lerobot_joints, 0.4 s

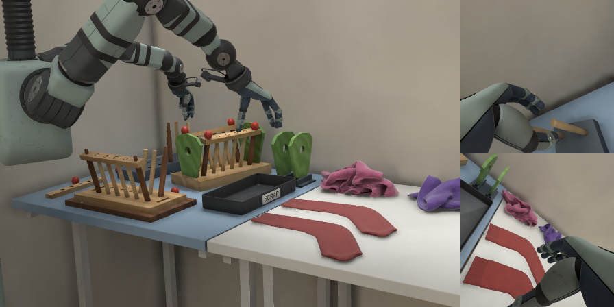R joints 150 33 28 111 38 -4 -23, 542 -237 254, 0 0 -100, 100 1 0, 81, tips 13 -10 103, 18 89 104, 3 90 105, -11 90 102. L joints 112 15 -7 44 22 -32 16, 682 463 179, 0 0 -100, -66 -75 0, 37, tips 13 -14 105, 20 -64 105, 6 -64 105, -8 -34 56. Torso joints 724. Base. Camera -267 -1603 531, 46 86 -21, 88 -48 -4
{"right_j1.pos": 150.5, "right_j2.pos": 33.5, "right_j3.pos": 27.8, "right_j4.pos": 110.5, "right_j5.pos": 38.2, "right_j6.pos": -3.6, "right_j7.pos": -22.8, "right_grip.pos": 100, "right_thumb_x.pos": 12.5, "right_thumb_y.pos": -10.4, "right_thumb_z.pos": 103.3, "right_index_x.pos": 17.7, "right_index_y.pos": 89.0, "right_index_z.pos": 104.3, "right_middle_x.pos": 3.3, "right_middle_y.pos": 89.6, "right_middle_z.pos": 105.3, "right_ring_x.pos": -10.5, "right_ring_y.pos": 89.9, "right_ring_z.pos": 102.2, "left_j1.pos": 112.4, "left_j2.pos": 14.7, "left_j3.pos": -6.9, "left_j4.pos": 44.5, "left_j5.pos": 22.0, "left_j6.pos": -32.4, "left_j7.pos": 15.5, "left_grip.pos": 46, "left_thumb_x.pos": 12.6, "left_thumb_y.pos": -14.3, "left_thumb_z.pos": 104.5, "left_index_x.pos": 19.6, "left_index_y.pos": -63.8, "left_index_z.pos": 105.5, "left_middle_x.pos": 5.7, "left_middle_y.pos": -63.9, "left_middle_z.pos": 105.0, "left_ring_x.pos": -8.4, "left_ring_y.pos": -33.6, "left_ring_z.pos": 55.6, "t1.pos": 724.3, "forward.pos": 0.0, "left.pos": 0.0, "turn_left.pos": 0.0}

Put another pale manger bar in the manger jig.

{"right_j1.pos": 150.5, "right_j2.pos": 33.5, "right_j3.pos": 27.8, "right_j4.pos": 110.6, "right_j5.pos": 38.2, "right_j6.pos": -3.6, "right_j7.pos": -22.8, "right_grip.pos": 100, "right_thumb_x.pos": 12.5, "right_thumb_y.pos": -10.3, "right_thumb_z.pos": 103.3, "right_index_x.pos": 17.8, "right_index_y.pos": 89.0, "right_index_z.pos": 104.3, "right_middle_x.pos": 3.3, "right_middle_y.pos": 89.6, "right_middle_z.pos": 105.3, "right_ring_x.pos": -10.6, "right_ring_y.pos": 89.9, "right_ring_z.pos": 102.2, "left_j1.pos": 108.0, "left_j2.pos": 15.3, "left_j3.pos": -5.9, "left_j4.pos": 43.3, "left_j5.pos": 21.1, "left_j6.pos": -29.6, "left_j7.pos": 16.9, "left_grip.pos": 27, "left_thumb_x.pos": 12.7, "left_thumb_y.pos": -21.9, "left_thumb_z.pos": 104.6, "left_index_x.pos": 19.5, "left_index_y.pos": -54.3, "left_index_z.pos": 105.5, "left_middle_x.pos": 5.7, "left_middle_y.pos": -55.8, "left_middle_z.pos": 105.0, "left_ring_x.pos": -8.8, "left_ring_y.pos": -33.4, "left_ring_z.pos": 55.2, "t1.pos": 724.4, "forward.pos": -0.1, "left.pos": 0.0, "turn_left.pos": 0.0}
